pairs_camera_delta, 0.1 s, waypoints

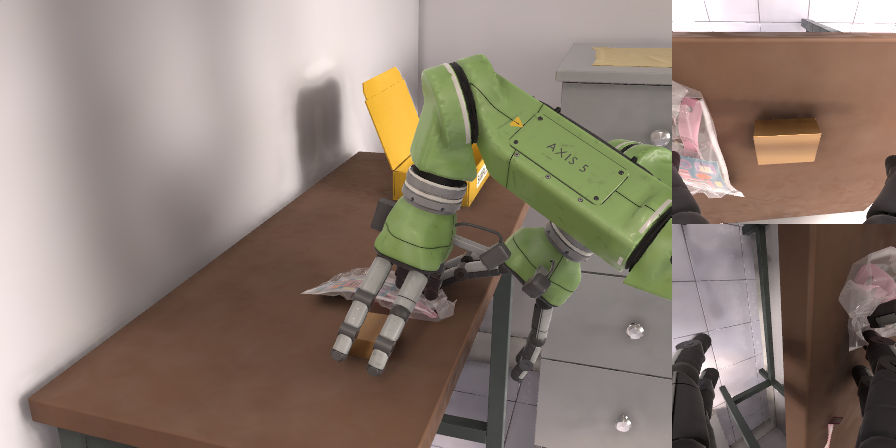R 173 122 886, -55 67 50, -75 -66 6, 126, tips 19 -74 147, 18 76 146, -18 75 146, -18 -74 147. L 54 112 767, -25 90 36, -37 26 -89, 126, tips 18 101 127, 18 -101 129, -18 -100 130, -18 100 130. Base. Camera 1175, -3 -94 -35

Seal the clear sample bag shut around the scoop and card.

R: position x=+1 y=+1 z=+0 rotation rx=-0.1 ry=+0.1 rz=-0.4 grip=-7 thumb thumb_x=+0 thumb_y=+0 thumb_z=+0 index index_x=+0 index_y=-6 index_z=+2 middle middle_x=+0 middle_y=-4 middle_z=+2 ring ring_x=+0 ring_y=+0 ring_z=+0 | L: position x=-2 y=-23 z=-5 rotation rx=+0.1 ry=+0.1 rz=+0.0 thumb thumb_x=+0 thumb_y=+1 thumb_z=-1 index index_x=+0 index_y=-1 index_z=-1 middle middle_x=+0 middle_y=-2 middle_z=-2 ring ring_x=+0 ring_y=+2 ring_z=-2 | base forward=+0 left=+0 turn_left=+0.0
